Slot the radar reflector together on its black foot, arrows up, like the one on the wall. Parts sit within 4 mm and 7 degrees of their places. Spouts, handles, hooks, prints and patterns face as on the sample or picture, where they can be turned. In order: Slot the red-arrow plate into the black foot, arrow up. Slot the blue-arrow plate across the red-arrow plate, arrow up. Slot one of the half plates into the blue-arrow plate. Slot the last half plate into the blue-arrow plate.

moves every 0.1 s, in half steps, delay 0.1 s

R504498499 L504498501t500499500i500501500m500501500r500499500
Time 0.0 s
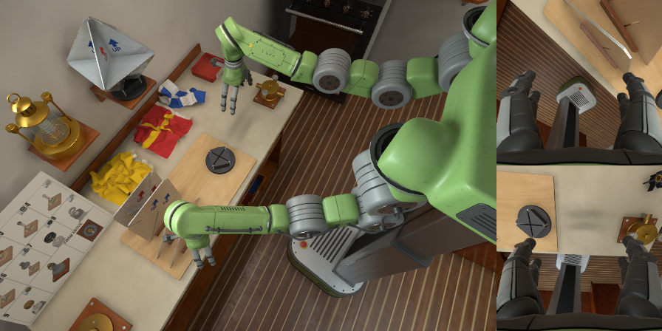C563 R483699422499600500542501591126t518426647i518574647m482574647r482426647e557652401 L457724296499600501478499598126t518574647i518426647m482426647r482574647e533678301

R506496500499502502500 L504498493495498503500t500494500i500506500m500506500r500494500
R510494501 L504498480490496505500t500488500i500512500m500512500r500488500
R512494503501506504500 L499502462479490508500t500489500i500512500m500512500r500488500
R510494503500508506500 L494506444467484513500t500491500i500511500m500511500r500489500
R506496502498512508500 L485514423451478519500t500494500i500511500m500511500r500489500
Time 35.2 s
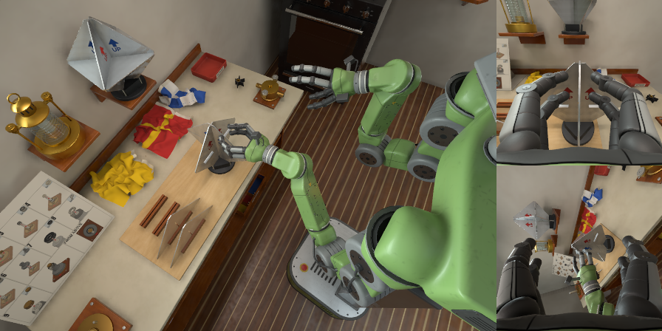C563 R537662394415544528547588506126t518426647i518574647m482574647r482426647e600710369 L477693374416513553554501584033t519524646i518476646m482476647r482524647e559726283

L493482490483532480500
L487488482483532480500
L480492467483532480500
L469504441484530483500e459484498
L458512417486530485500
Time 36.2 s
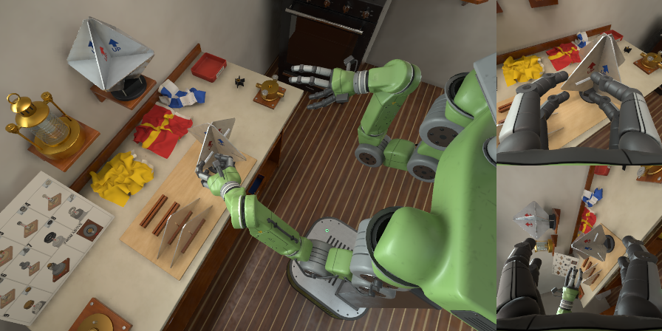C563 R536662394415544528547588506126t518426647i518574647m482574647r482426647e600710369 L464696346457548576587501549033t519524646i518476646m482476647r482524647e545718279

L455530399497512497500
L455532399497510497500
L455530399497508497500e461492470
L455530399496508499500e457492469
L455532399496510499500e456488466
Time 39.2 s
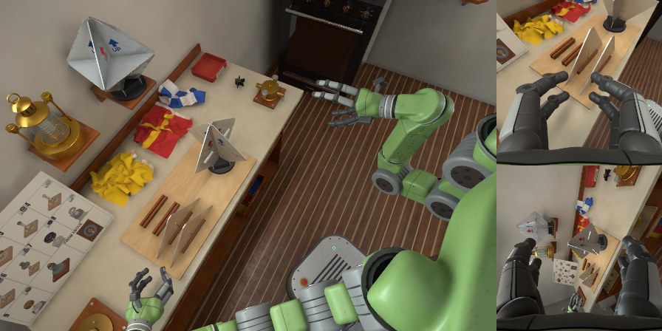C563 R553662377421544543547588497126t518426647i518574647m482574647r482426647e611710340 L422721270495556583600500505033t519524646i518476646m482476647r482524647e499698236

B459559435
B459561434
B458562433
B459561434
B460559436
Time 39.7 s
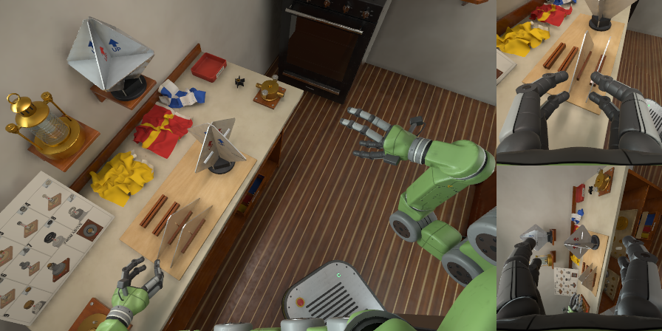C563 R570662348435544562545588485126t518426647i518574647m482574647r482426647e617710294 L416721277517556581598500480033t519524646i518476646m482476647r482524647e480698226

B462556439
B463553442
B466548447
B470543453
B474537459
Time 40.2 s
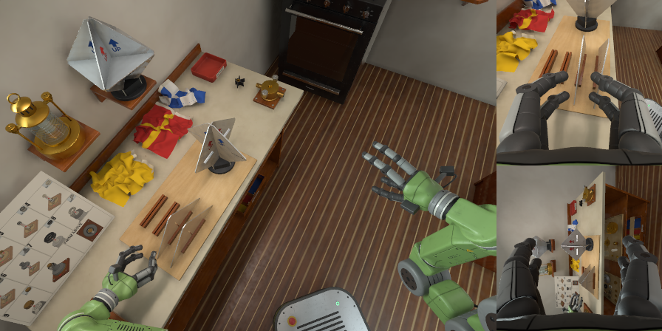C563 R577662322449544574541588476126t518426647i518574647m482574647r482426647e613710261 L413722285533556576592500460033t519524646i518476646m482476647r482524647e466698221

B478530466
B483523474
B489515483
B494508491
hold
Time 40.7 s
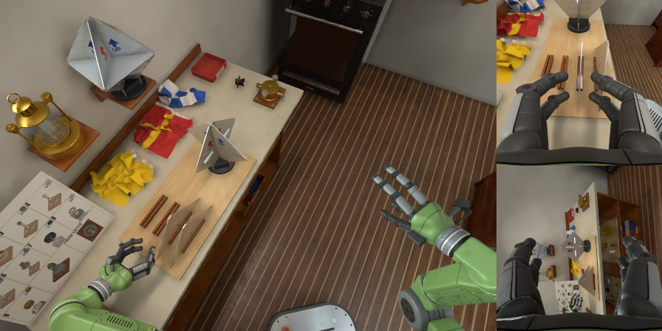C563 R579662309457544579538588472126t518426647i518574647m482574647r482426647e610710248 L412722288541556573587500451033t519524646i518476646m482476647r482524647e459699220

hold
hold
hold
hold
hold
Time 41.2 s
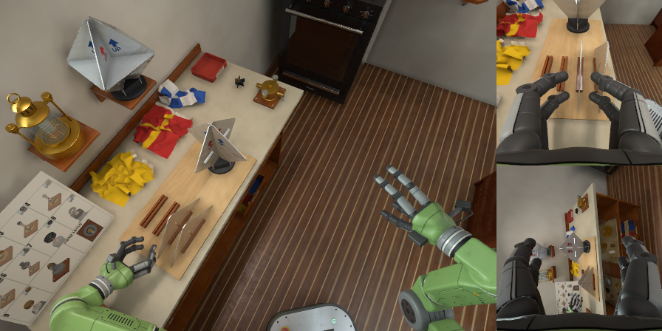C563 R580662310457544579538588472126t518426647i518574647m482574647r482426647e610710248 L412722289541556572587500451033t519524646i518476646m482476647r482524647e459698220

hold
hold
L504498501m500501500r500499500
L508506507t500495500i500504500m500505500r500495500
L514516517
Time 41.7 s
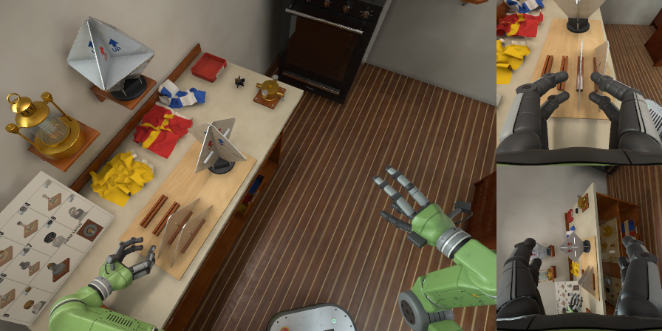C563 R580662310457544579538588472126t518426647i518574647m482574647r482426647e610710248 L412722289541556573587500451033t519524646i518476646m482476647r482524647e459698220

L523530530500502500500i500504500m500505500r500495500
L528538539500504500500t500495500i500504500m500506500r500495500
L531544543i500504500m500505500r500495500
L529544542499502502500t500496500i500504500m500506500r500495500
L527546537t500496500i500504500m500506500r500495500
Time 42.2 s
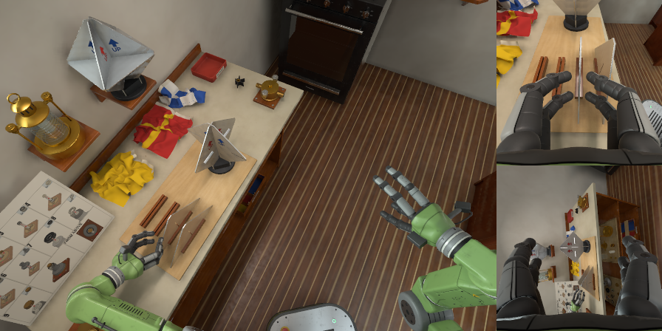C563 R580662310457544579538588472126t518426647i518574647m482574647r482426647e610710248 L417730297542556572586500449020t519517646i518481646m482484647r482517647e462702224

L523542530t500496500i500504500m500506500r500495500
L517534522t500496500i500504500m500506500r500495500
L513524514t500496500i500504500m500506500r500495500
L508510507t500496500i500504500m500506500r500495500
L504502501t500496500i500504500r500495500
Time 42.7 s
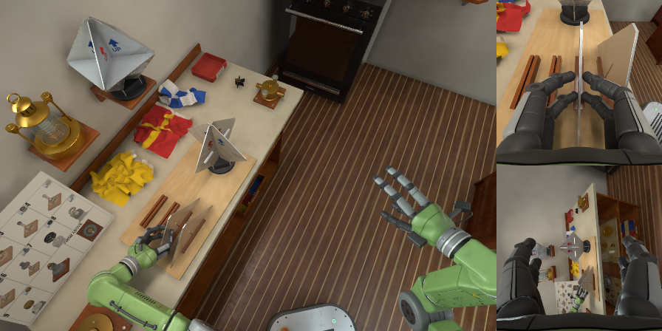C563 R580662310457544579538588472126t518426647i518574647m482574647r482426647e610710248 L422740305542556571586500449008t519511646i518487646m482492647r482510647e465705227

Lt500495500i500504500m500501499r500500499
Lt500501500i500504500r500500499
Lt500501500i500505500
Lt500493497i500508497m500513495r500489496
Lt500479489i500523486m500529484r500472485
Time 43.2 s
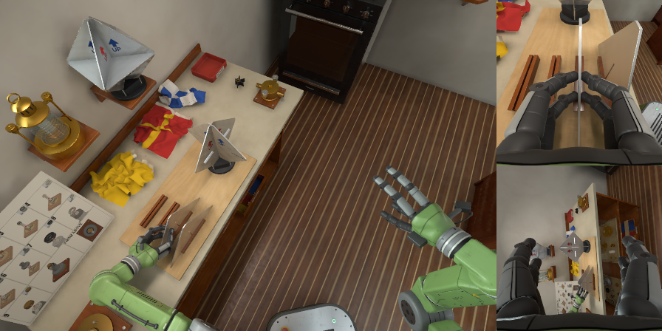C563 R580662310457544579538588472126t518426647i518574647m482574647r482426647e610710248 L422740305542556571586500449002t519509647i518492647m482492647r482509647e465705227

L504496499t500469480i500536473m500541470r500459471
Lt500468478i500539469m500544465r500458467
Lt500470479r500459468
hold
hold
L503486497
